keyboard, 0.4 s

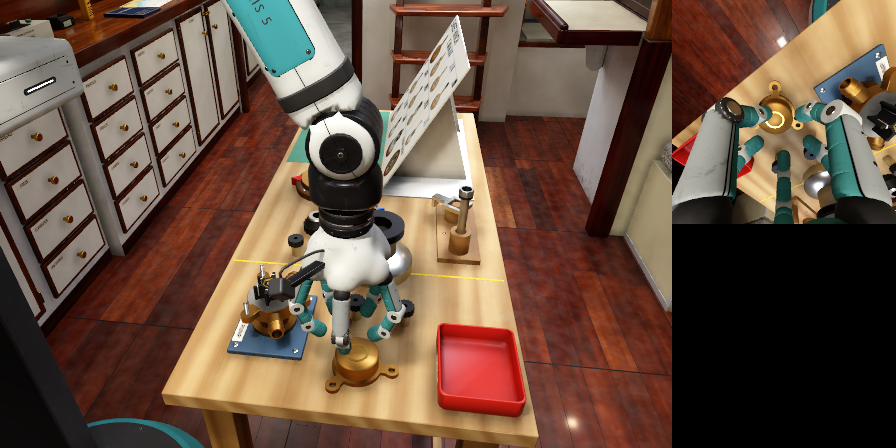R 5 456 456, 0 100 0, 14 0 99, 53, tips 0 -36 146, 33 -11 146, 19 27 146, -21 28 146, -33 -11 146. Base. Camera 529, -1 56 83, 100 2 0

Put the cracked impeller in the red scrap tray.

> a60 r39 w40 q3 x1 thumb 0 0 1 index 2 0 1 middle 2 2 1 ring -1 1 1 little -1 -1 2
